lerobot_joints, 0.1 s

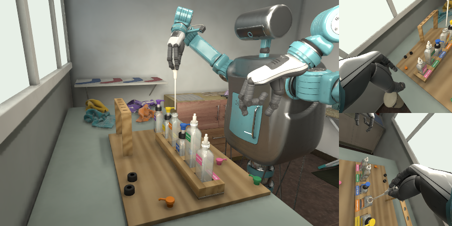R joints 143 36 -101 105 115 -63 25, 440 -65 387, 0 0 -100, 70 71 0, 5, tips 15 35 125, 24 54 125, 6 57 125. L joints 88 91 -48 120 108 -79 20, 386 347 312, -6 -20 -98, -95 30 0, 25, tips 15 -19 124, 15 -74 125, 7 -44 74. Torso joints 298. Base. Camera 749 745 447, -32 -90 -28, -94 33 2
{"right_j1.pos": 143.4, "right_j2.pos": 36.1, "right_j3.pos": -100.9, "right_j4.pos": 104.9, "right_j5.pos": 114.9, "right_j6.pos": -63.0, "right_j7.pos": 25.0, "right_grip.pos": 5, "right_thumb_x.pos": 15.3, "right_thumb_y.pos": 35.4, "right_thumb_z.pos": 124.5, "right_index_x.pos": 24.0, "right_index_y.pos": 53.7, "right_index_z.pos": 125.4, "right_middle_x.pos": 5.9, "right_middle_y.pos": 56.6, "right_middle_z.pos": 125.0, "left_j1.pos": 88.3, "left_j2.pos": 91.2, "left_j3.pos": -48.2, "left_j4.pos": 120.3, "left_j5.pos": 107.5, "left_j6.pos": -78.8, "left_j7.pos": 19.9, "left_grip.pos": 26, "left_thumb_x.pos": 14.8, "left_thumb_y.pos": -18.7, "left_thumb_z.pos": 124.1, "left_index_x.pos": 14.9, "left_index_y.pos": -74.4, "left_index_z.pos": 125.2, "left_middle_x.pos": 6.6, "left_middle_y.pos": -43.7, "left_middle_z.pos": 74.2, "t1.pos": 298.1, "forward.pos": 0.0, "left.pos": 0.0, "turn_left.pos": 0.0}

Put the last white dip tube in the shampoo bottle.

{"right_j1.pos": 143.3, "right_j2.pos": 36.1, "right_j3.pos": -100.8, "right_j4.pos": 105.0, "right_j5.pos": 114.9, "right_j6.pos": -62.9, "right_j7.pos": 25.0, "right_grip.pos": 0, "right_thumb_x.pos": 15.4, "right_thumb_y.pos": 40.4, "right_thumb_z.pos": 123.3, "right_index_x.pos": 23.5, "right_index_y.pos": 51.0, "right_index_z.pos": 124.6, "right_middle_x.pos": 6.4, "right_middle_y.pos": 53.8, "right_middle_z.pos": 123.8, "left_j1.pos": 88.3, "left_j2.pos": 91.2, "left_j3.pos": -48.2, "left_j4.pos": 120.3, "left_j5.pos": 107.5, "left_j6.pos": -78.8, "left_j7.pos": 19.9, "left_grip.pos": 26, "left_thumb_x.pos": 14.6, "left_thumb_y.pos": -18.5, "left_thumb_z.pos": 124.1, "left_index_x.pos": 14.8, "left_index_y.pos": -74.3, "left_index_z.pos": 124.9, "left_middle_x.pos": 6.6, "left_middle_y.pos": -43.9, "left_middle_z.pos": 73.6, "t1.pos": 298.1, "forward.pos": 0.0, "left.pos": 0.1, "turn_left.pos": 0.0}
